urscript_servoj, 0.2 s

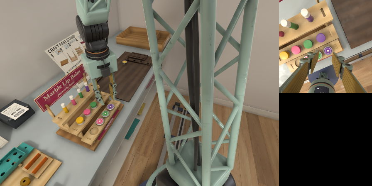R joints 2 15 133 2 32 0, 529 -9 940, 0 2 -100, -6 -100 -2, 48. Torso joints 10. Base. Head -38 44. Camera 45 160 1443, 57 -44 -70, -61 -79 0
servoj([0.0322, 0.2635, 2.3193, 0.0410, 0.5614, -0.0042])
rq_move(185)
set_torso([0.010])
set_base([0.000, 0.000, 0.0000])
set_head([-0.6613, 0.7688])

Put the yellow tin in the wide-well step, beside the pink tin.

servoj([0.1026, 0.3000, 2.2442, 0.0003, 0.5966, -0.0387])
set_base([0.000, 0.000, 0.0002])
